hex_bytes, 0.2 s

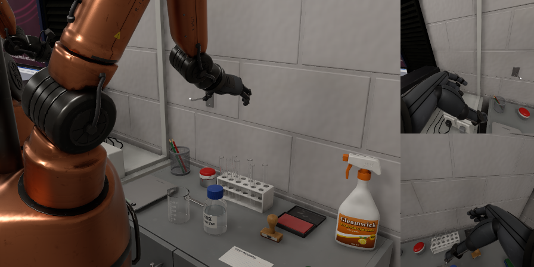R 60 227 940, -12 66 74, 99 -1 17, 81, tips 13 -10 103, 18 89 104, 3 90 105, -11 90 102. L -401 202 1250, 73 68 7, -1 12 -99, 49, tips 13 3 104, 13 -79 104, 5 -37 62, -9 -34 56. Camera 655, 0 33 94, 100 1 0

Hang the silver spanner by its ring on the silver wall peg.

80080080080080080000080080080080080080080080080080080080084C8769CE6D57478599A780279A7957F98597AE800800800800800800
